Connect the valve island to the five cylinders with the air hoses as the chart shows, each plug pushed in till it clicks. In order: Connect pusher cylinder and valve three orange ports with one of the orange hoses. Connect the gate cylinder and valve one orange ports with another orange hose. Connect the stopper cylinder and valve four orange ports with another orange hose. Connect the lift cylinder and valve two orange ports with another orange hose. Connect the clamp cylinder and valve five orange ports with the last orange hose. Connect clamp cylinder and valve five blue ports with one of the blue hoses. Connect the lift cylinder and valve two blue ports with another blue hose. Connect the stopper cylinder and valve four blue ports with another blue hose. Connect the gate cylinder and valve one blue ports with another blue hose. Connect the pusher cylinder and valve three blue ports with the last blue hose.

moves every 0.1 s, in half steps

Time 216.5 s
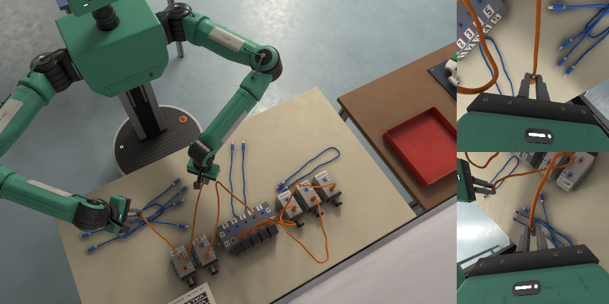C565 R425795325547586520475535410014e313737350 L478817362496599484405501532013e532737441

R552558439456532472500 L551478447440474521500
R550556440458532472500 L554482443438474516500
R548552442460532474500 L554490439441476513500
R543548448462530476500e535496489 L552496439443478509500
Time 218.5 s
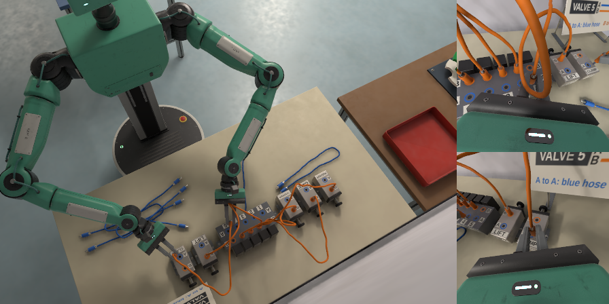C565 R451826295566555449439500421014e328768347 L501827324502553415400500498013e538771452

hold
hold
hold
hold
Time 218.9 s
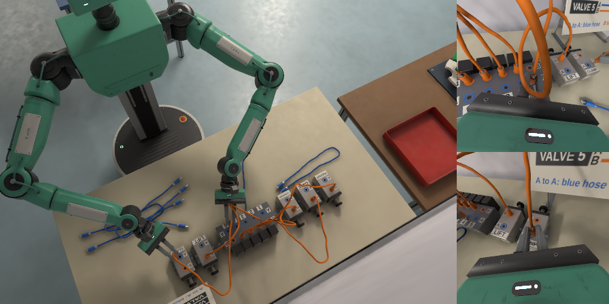C565 R451826295566555449439500421014e328768347 L501827324502553415400500498013e538771452

hold
hold
R507496491 L501496488
R518496480 L505494472
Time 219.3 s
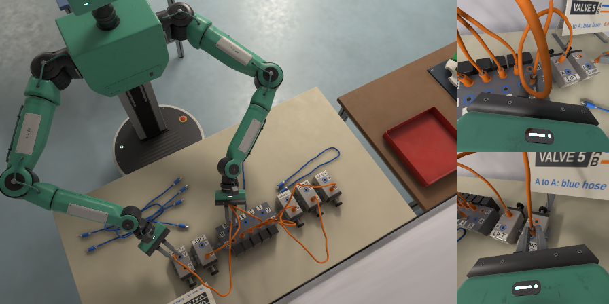C565 R452826294566555449439500421014e328768347 L502826322502553415400500497013e538771451

R529494469 L506494456502500500500e476480456
R534496463498502498500 L509494447502500498500e470476451
R527500466 L506496452e470484455
R520506478 L505504468
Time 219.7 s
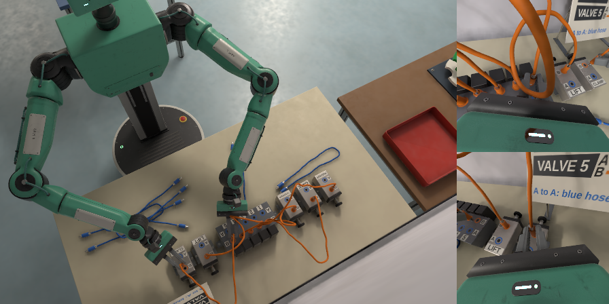C565 R458826286566554448438500421014e337767346 L503826312502554416400500498013e532767443

R511510491 L501512486
R504514498 L500516498
R500520502 L500522502
R498526504e514512501 L500524502
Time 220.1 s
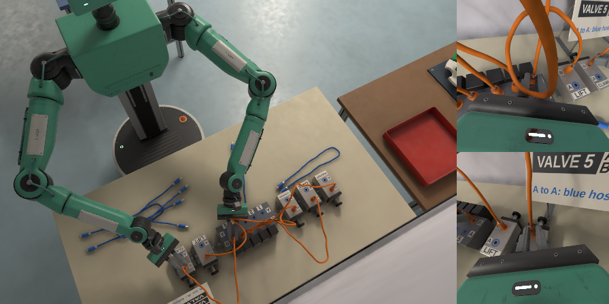C565 R459829285566554448438500421014e340770346 L504830311502554416400500497013e530770441

R498524502e514508501 L500520502
Re510504501
hold
hold
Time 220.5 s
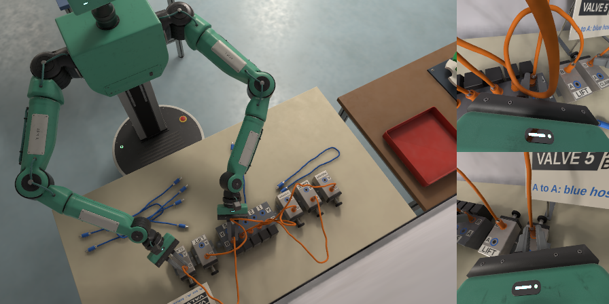C565 R459830285567553448438500421014e340771347 L504831311502553415400500498013e530772441

hold
hold
hold
R498522502504500504500 L498520502504502500500
R498530502 L498528502
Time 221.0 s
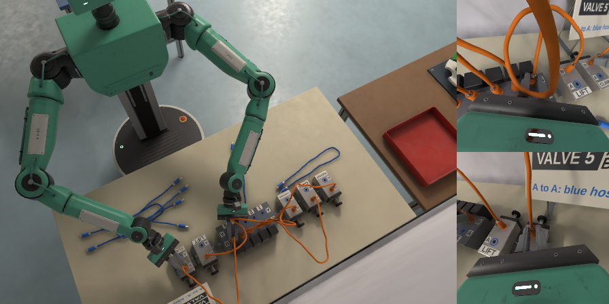C565 R459830285567553448438500421014e341771347 L504831311502553415400500498013e530772441

R498536502504500504500 L498534504
R498540502 L498538502506500503500
R498534504 L498534502
R496534504 L498530504
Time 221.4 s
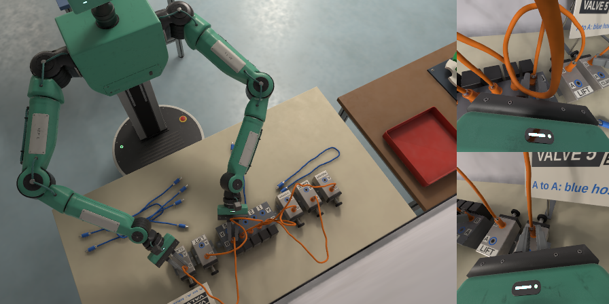C565 R459832286567552448438500421014e341773347 L504832311501552415400500498013e529774441

R496526504 L498524504
R498516502 L498514504
R498508502 L498506504e499474490
R498500502 L498498504e499472490
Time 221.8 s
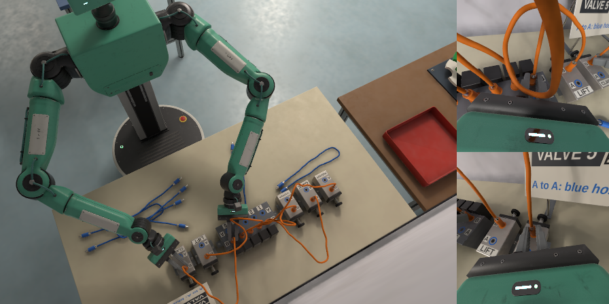C565 R459832285567554448439500421014e341771347 L504832311501553415400500498013e530772441

R498498502 L498496504e497484490
Le497490492
hold
hold
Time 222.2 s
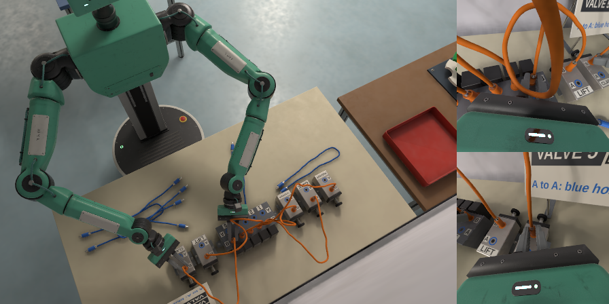C565 R459832285566555449439500421014e341770346 L504832310501555416400500498013e530770440

R498498502500500502511 L500496504502500500511
R496496504 L499496506
R487486515 L500486522
R472476525 L500474540
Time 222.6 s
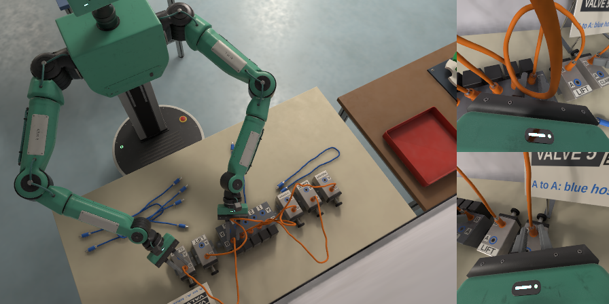C565 R458831286566556449439500421025e339769346 L504831312501555417400499498024e531769441

R460462536e450482501 L502460562
R453454548502504502500e448474501 L501454580502504500500
R450454558515522511500e464460499 L503452603510516499500
R452462564528540523500e499454494 L505454617520526498500
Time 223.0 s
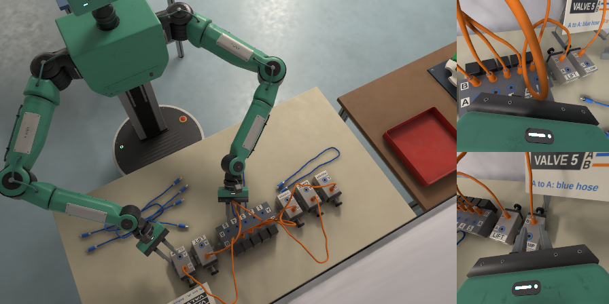C565 R449822295560560447433501425025e328764347 L504822328498558418400500503024e541761454

R464472565535548529500e529452491 L509460619524532496500
R474480562538548528500e551460491 L510468613526534496500e521376556
R482488559538548526500 L512474610527534494500e517412560
R486490561540550522500 L512476612527536492500e518448568
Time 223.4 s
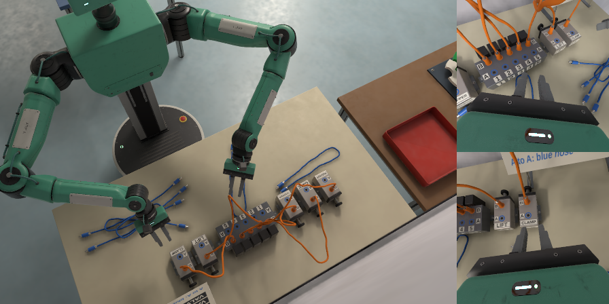C565 R442818308529582450412502453025e335755345 L506815352483571432403501526024e548738468

R492492568545552518500 L511476620529538491500
R495492574549554515500 L512474628529538491500
R499494580551556511500 L514474634525538488500
R504496583554558505500 L519476638523536488500
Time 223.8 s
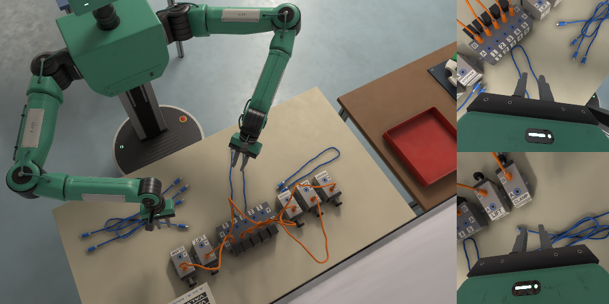C565 R441817323505597475400502491025e345754344 L509810378473584453414501550024e552734488

R508498583554558499500 L521478637521532488500e509498597
R512500585555558493500 L520480630517526490500e503502597
R514504586551558487500 L518482614513518491500e499510592
R518510586550556483500 L514488588509512495500e497516572
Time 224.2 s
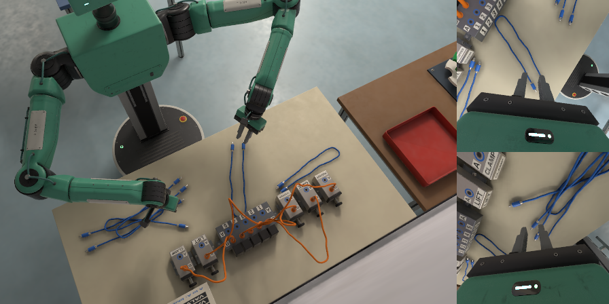C565 R444817341506599512406502534025e347761345 L514806405473591468424500565024e553735510

R522516586546554478500 L509490555504508496500
R524530585543554474500 L504496524
R521546576536548475500
R517558558526532482500 L498498502502500500500
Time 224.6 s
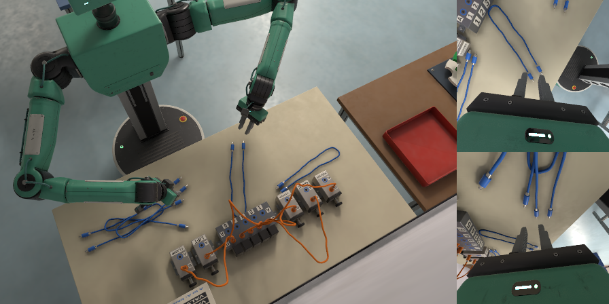C565 R449823358531589534426501567025e338774347 L515805412473591470427500568024e552737517

R510560539515518487500 L498498502
R504554522
R501540510
R500520504
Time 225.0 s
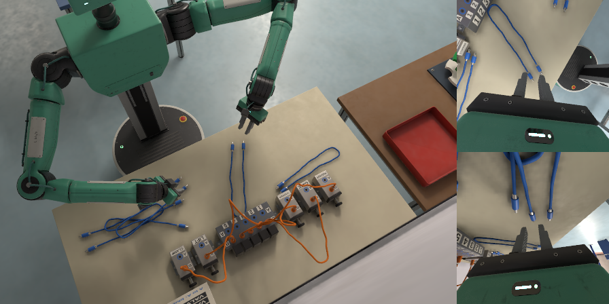C565 R451835364539585537431500573025e336782350 L515805412473592470427500568024e552737517

hold
hold
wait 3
R496500500 L496496502
hold
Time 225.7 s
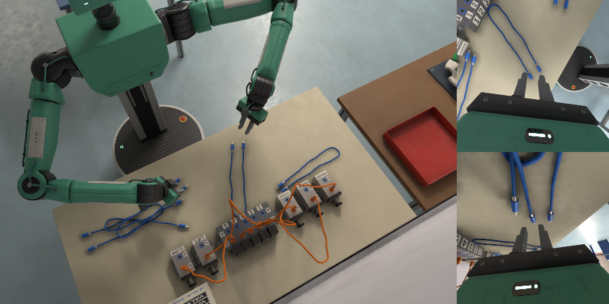C565 R450836363539585537431500572025e336782350 L515805412473592471427500568024e552737517

hold
hold
R500506504
R501514506498500502500
R501524506495498506500e518498498
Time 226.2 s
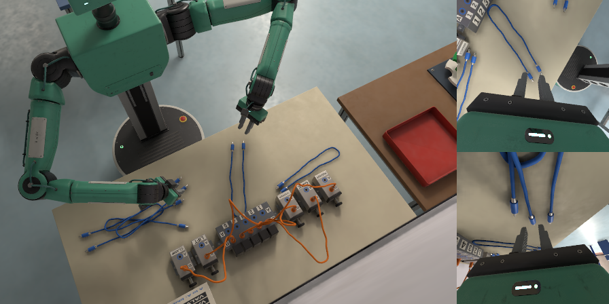C565 R451837364538585536431500572025e336783350 L515805412473592471427500568024e552737517

R501530506493496507500
R503532506
R501530506498500502500
R498522502
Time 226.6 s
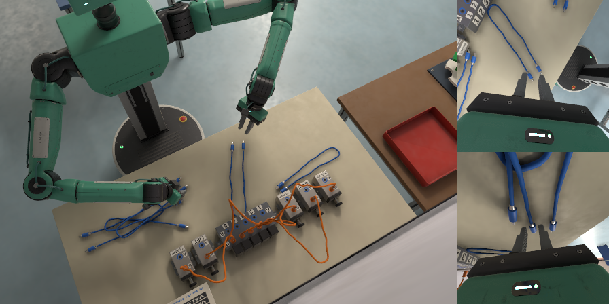C565 R452844365534587534430500571025e340784350 L515805412473592471427500568024e552737517

R498516502
hold
R498502502
hold
hold
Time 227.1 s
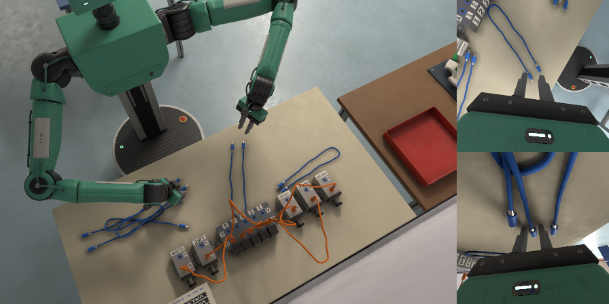C565 R452846365534587534430500571025e340785351 L515805412473592470427500568024e552737517

R498498502500500500476
R498494502
R496472500
R492446497
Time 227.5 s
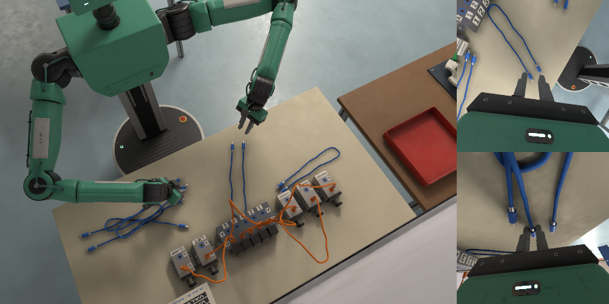C565 R451843365534588534430499572014e339784350 L515805412473592471427500568024e552737517

R483416492498498498500
R471394485496492498500
R456384480492478495500
R446386475487462493500 L494498499
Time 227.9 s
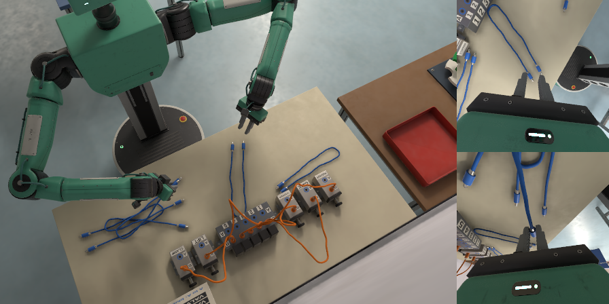C565 R444821361533588534423505563014e334774348 L515805412473592470427500568024e552737517

R440394470483448488500 L477500490502500498500
R437402468481440486500 L456504478505500494500
R435410468482436482500 L431510463509500491500e501460406
R435416468482434480500 L412514452513502487500e492450367
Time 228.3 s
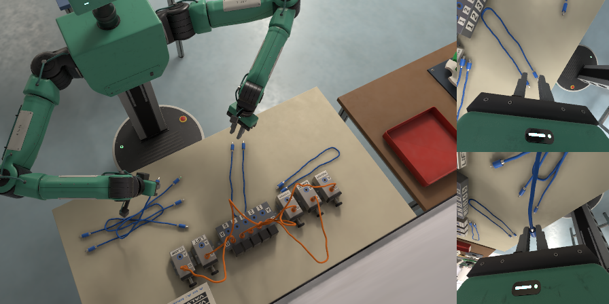C565 R432801355528589535405521523014e325764347 L504807406477594475427500568024e553733506

R433422468484432476500 L401514445518502484500e477444337
R433426468488432475500 L397518444522502478500e457446317
R433430470494432473500 L397520446524502474500e433450309
R431432469499432472500 L396522448527502472500e408458307
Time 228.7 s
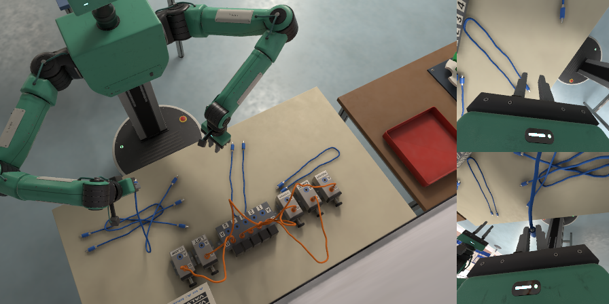C565 R417785348526587543412539474014e316760349 L483811394492599492428500569024e544721469

R427436469501432472500 L398524448529504471500
R423438469505432472500 L400526451531504469500
R417442466508432475500e490476501 L404530451533504467500
R413448466510434477500e488456501 L408534453533504465500
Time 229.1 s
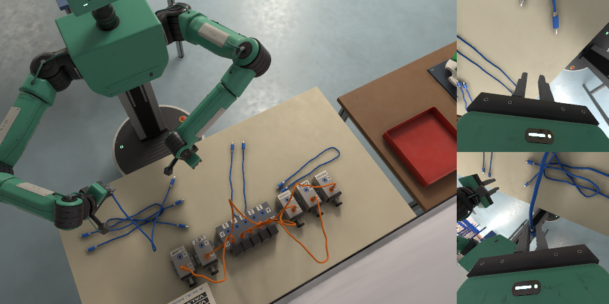C565 R400773340518580558444556439014e311757350 L462818383516597517429499571024e518718432

R419458468510446481500e490454501 L420536458527504470500
R428470471509458487500 L431536465523502474500
R438478476509466491500 L442540473520502478500
R446488479507474495500e487400511 L450548477518502482500
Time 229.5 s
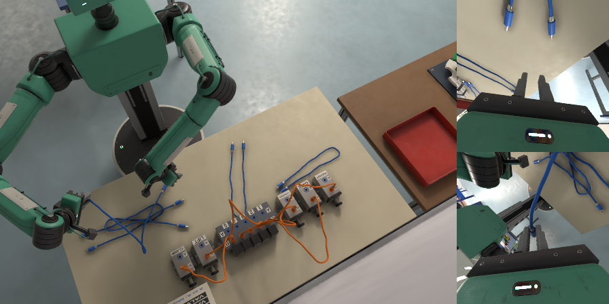C565 R385767333507574567470566431014e308747351 L447826375534588533430499572024e491728412

R455492482503484494500e489406513 L460552480511502485500e427580461
R477496492e497456508 L475550488505502492500e464578477
L488540495
L500522500500500500500
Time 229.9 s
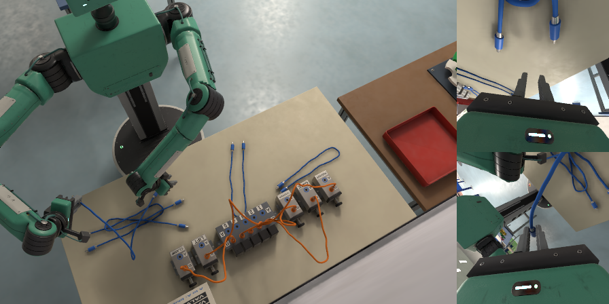C565 R381767331505573568475567430014e305735353 L442836372538585537431500572024e481741406

hold
hold
hold
L500498502
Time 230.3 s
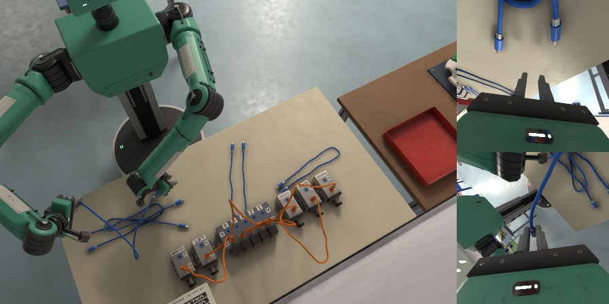C565 R380767331505573568475567430014e305735353 L442836372538585537431500572024e480742406

hold
R504498504 L504498504
R505498507 L504498504
hold
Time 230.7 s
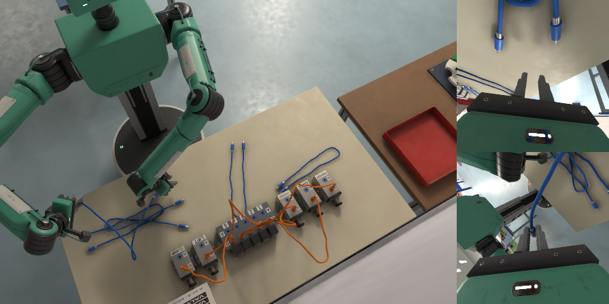C565 R381767332505573568474567430014e305735353 L443836372538585537431500572024e481742406

hold
hold
hold
hold
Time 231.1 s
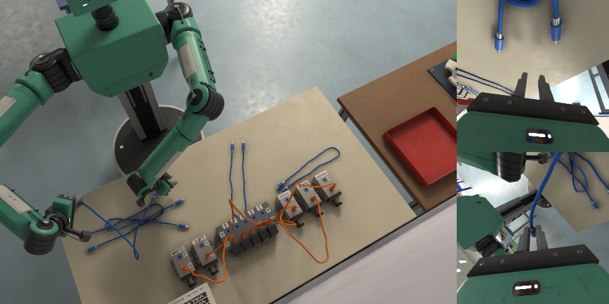C565 R381767332505573568475567430014e306735353 L443836372538585537431500572024e481742406

hold
hold
hold
hold
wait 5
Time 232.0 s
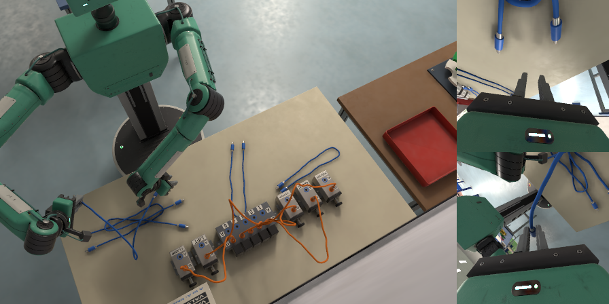C565 R381767332505573568474567430014e306735353 L443836372538585537431500572024e481742406

hold
L494476497500492500500
L483456490498478500500
L458456474498458500500
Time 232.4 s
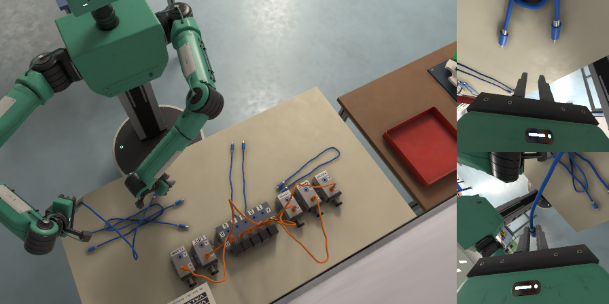C565 R381767332505573568474567430014e306735353 L440831370534585540423500564024e480740406

L438472458500442500500
R500498502 L430498451500440500500
L436522454500448498500
L455538470500466500500
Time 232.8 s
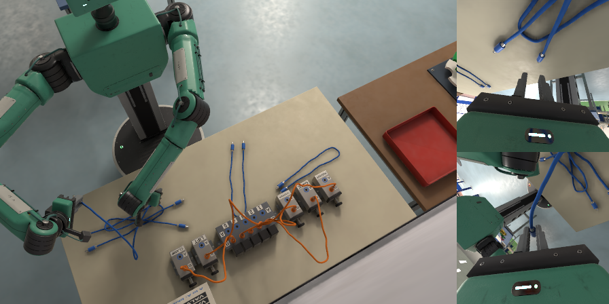C565 R381767331505573568474567430014e305735353 L426832360516584551404500529024e469749403

R502496504 L473540485498482500500
L490526495
hold
L502500502500500500500
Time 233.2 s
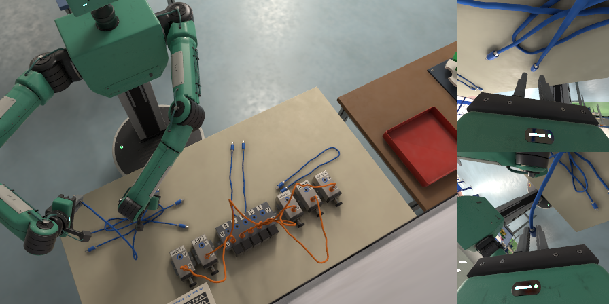C565 R381767332505573568475567430014e306735353 L424837358513585551403501524024e464755403

hold
L500498504
hold
hold
L502498504
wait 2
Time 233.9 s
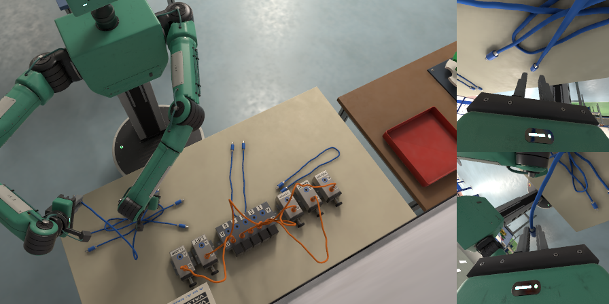C565 R381767331505573568475567430014e306735353 L424837358513585552403501524024e464755403

L501502508492504503500
L501508512483510506500e536492503
L501516510475518510500e550496507
L499522506469522511500
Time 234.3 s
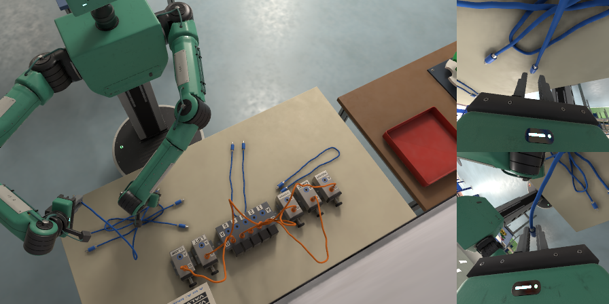C565 R381767331505573568475567430014e306735353 L424839360513590541405500531024e471753404

L500526504473518510500
L499528506483510506500
L499526506491504505500
L500518504
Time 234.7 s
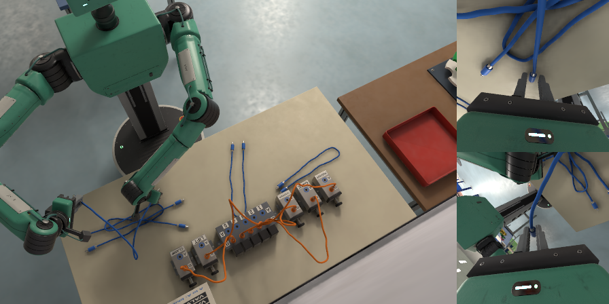C565 R381767331505573568475567430014e306735353 L424845360512596527408500540024e477752405

L502508502
hold
hold
hold
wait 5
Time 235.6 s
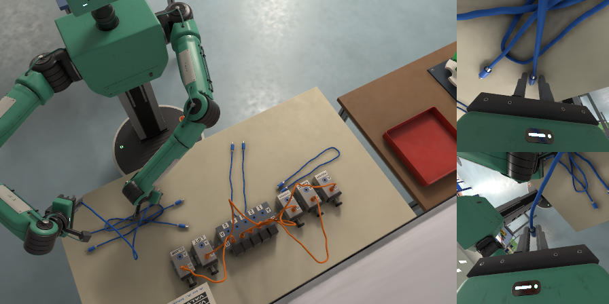C565 R381767331505573568474567430014e306735353 L424846360511596527408500540024e477753405

L500498502500500500476
hold
hold
hold
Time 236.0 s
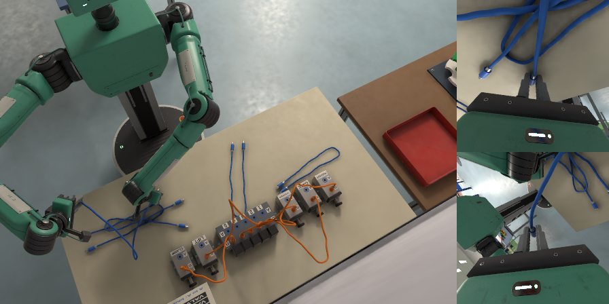C565 R381767331505573568475567430014e306735353 L424846360511596527408500540013e477753405

R504500502 L502494504
R516512501496500498500 L502472502
R534528497493502493500 L504446500498500500500
R557548493485506487500 L508418499487496505500
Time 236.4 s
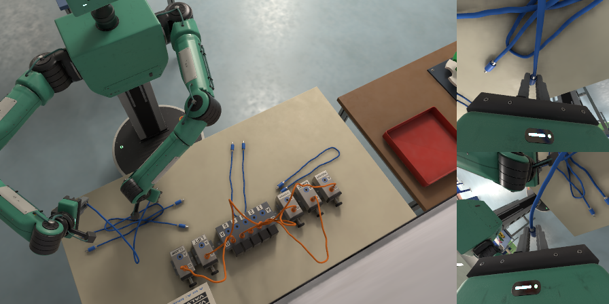C565 R386771330508575565476565428014e307736352 L424839360511596525408500539013e478749405

R571562489478510480500 L518404498477492510500
R580568485468514475500 L541408494462486515500
R582570482463518470500 L563424490452482518500
R580566479459520468500e484524504 L580442487446482517500
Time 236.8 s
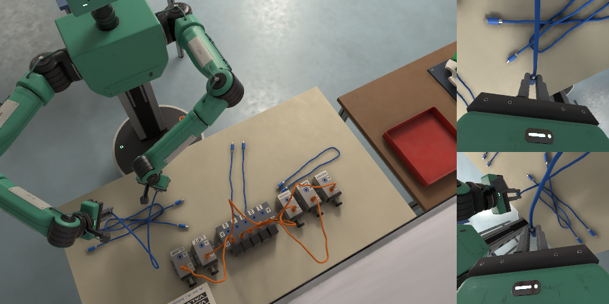C565 R403786327529585545479552417014e308741351 L434821358500600496404501529013e497733414

R576562477457524468500e477522508 L590458486444482517500
R572560477457526468500e477524508 L598470487442482515500
R569558474457528470500 L604474486445482513500
R565554472457530470500 L608478484445482511500
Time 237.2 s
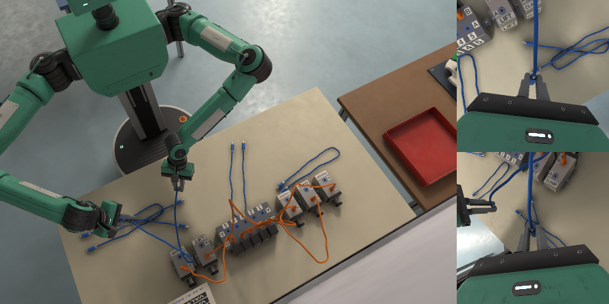C565 R418800321552585511471530409014e304746353 L455815354493590456401500516013e520725431

R563550474456532472500 L610484482445484509500
R559546475460530474500 L602492481451486506500
R554540479466528477500e523508490 L596498479457486504500e562570566
R548540478470526479500 L591504472460486502500e551576559
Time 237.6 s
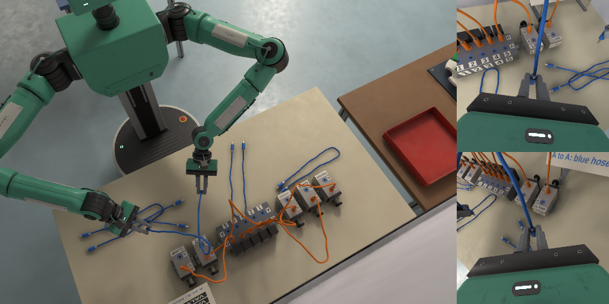C565 R430810315565573477455512411014e305749352 L477814350496570428400500505013e537736448

R546540478470524481500 L588512466464488501500e540582550
R548544476472524481500e537586491 L584520462466490501500e528588543
R547544474475524484500e541602496 L573530455474492500500e512584523
R545546472479520486500 L553542449484496501500e501602512
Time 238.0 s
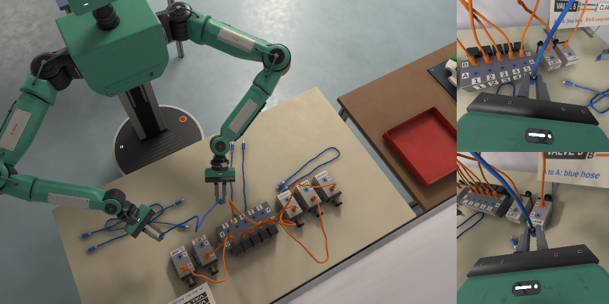C565 R440819310567558454442502419014e312763350 L493819341501553415400500498013e543753457

R537536473487512491500 L531540453492498499500e492598503
R528534479 L515538463e483574488
R515518489 L504520478
R504506498 L499506492
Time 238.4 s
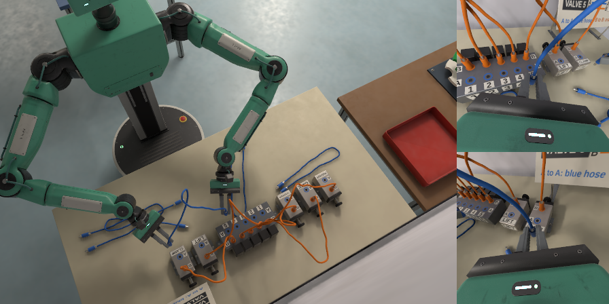C565 R446826306566555449439500421014e319773350 L497826334502552414400500498013e541767456

hold
hold
hold
hold
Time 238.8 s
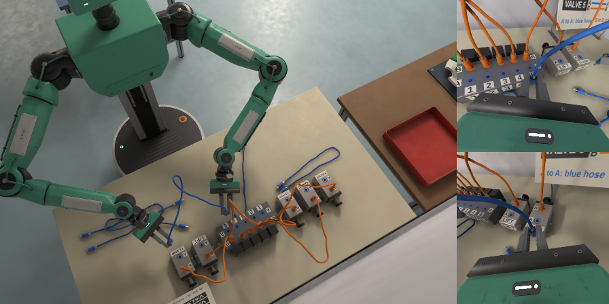C565 R446825306566555449439500421014e319773350 L497826334502552414400500498013e541767456

hold
R498498500 L498498500
hold
hold
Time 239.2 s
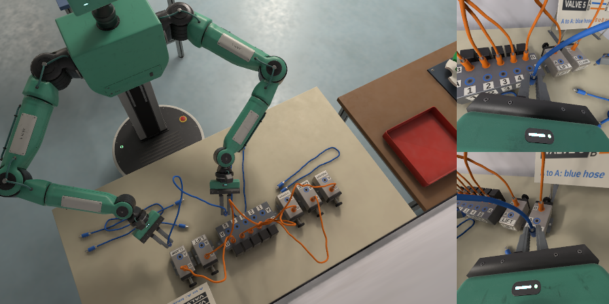C565 R445826305566555449439500421014e319773350 L497826333502552414400500498013e541767456

hold
hold
hold
hold
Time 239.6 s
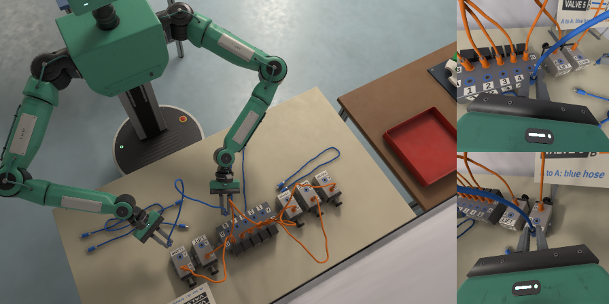C565 R445826305566555449439500421014e319773350 L497826333502552414400500498013e541767456

hold
hold
R509496491 L501498488
R518496480 L505496470
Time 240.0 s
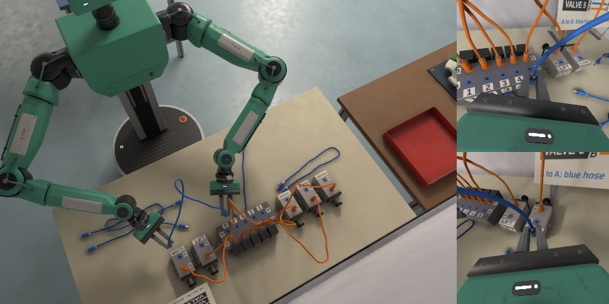C565 R447825304566555449439500421014e320773350 L497826331502552414400500498013e541767455

R529496467500502500500 L506496452
R536496461 L509496445e474492455
R531500467 L507500450e474492457
R520506478 L507506465500500500500
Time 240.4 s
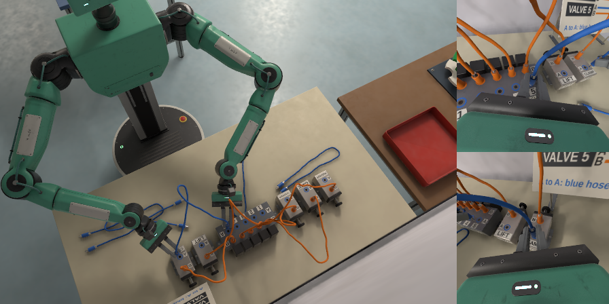C565 R453826296566555449438500421014e328772348 L499826320502552414400500498013e536766447

R509512491 L503512484
R504514498 L500516498
R500522502 L500522502
R500526502e510518503 L500526502
